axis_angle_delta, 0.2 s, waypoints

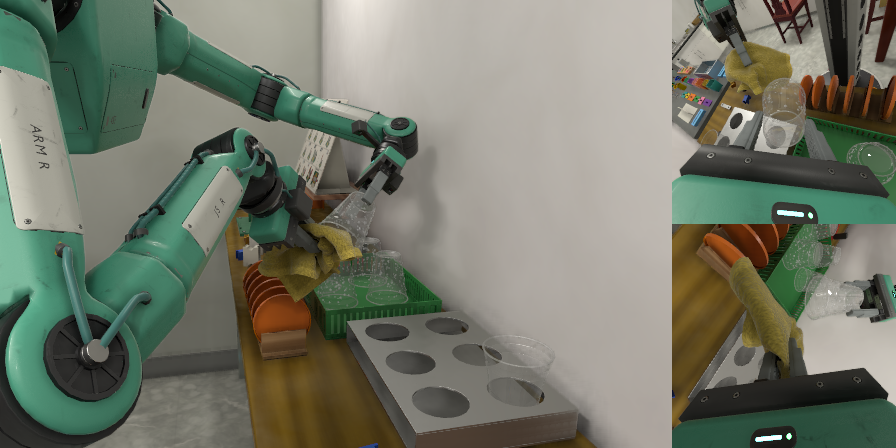R 399 -17 233, 54 54 -65, 21 66 72, 13. L 502 179 246, -52 -66 -55, -35 75 -57, 58. Base. Camera 347 -817 452, 11 97 -23, 99 -11 0

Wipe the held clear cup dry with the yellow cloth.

right position: -0.4 1.4 1.5; rotation: 0.90 -0.44 0.00 9.9; gripper: 0.8
left position: -0.9 -0.2 0.3; rotation: -0.74 0.67 0.08 9.5; gripper: 5.6
base: 0.0 0.0 0.0
